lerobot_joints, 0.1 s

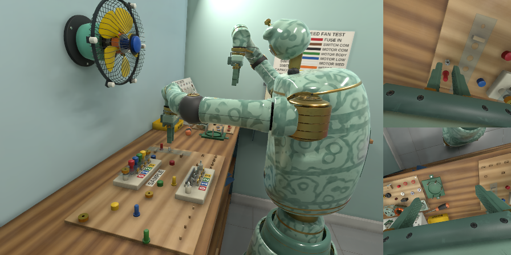R joints 148 60 -86 125 -101 141 -161, 333 -251 322, 0 0 -100, 0 100 0, 110. L joints 100 -3 -87 61 121 -110 103, 575 -46 63, 1 0 -100, -8 100 0, 21. Torso joints 213. Base. Camera 250 873 426, 23 -93 -30, -96 -26 6
{"right_j1.pos": 147.5, "right_j2.pos": 60.3, "right_j3.pos": -86.2, "right_j4.pos": 124.9, "right_j5.pos": -101.1, "right_j6.pos": 141.0, "right_j7.pos": -161.3, "right_grip.pos": 100, "left_j1.pos": 100.3, "left_j2.pos": -2.5, "left_j3.pos": -87.5, "left_j4.pos": 60.6, "left_j5.pos": 120.6, "left_j6.pos": -109.6, "left_j7.pos": 102.9, "left_grip.pos": 19, "t1.pos": 213.0, "forward.pos": 0.0, "left.pos": 0.0, "turn_left.pos": 0.0}

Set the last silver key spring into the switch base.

{"right_j1.pos": 147.5, "right_j2.pos": 60.2, "right_j3.pos": -86.2, "right_j4.pos": 124.9, "right_j5.pos": -101.1, "right_j6.pos": 140.9, "right_j7.pos": -161.3, "right_grip.pos": 100, "left_j1.pos": 99.7, "left_j2.pos": -2.4, "left_j3.pos": -87.6, "left_j4.pos": 60.4, "left_j5.pos": 119.8, "left_j6.pos": -109.1, "left_j7.pos": 102.4, "left_grip.pos": 19, "t1.pos": 213.0, "forward.pos": 0.0, "left.pos": 0.1, "turn_left.pos": 0.0}
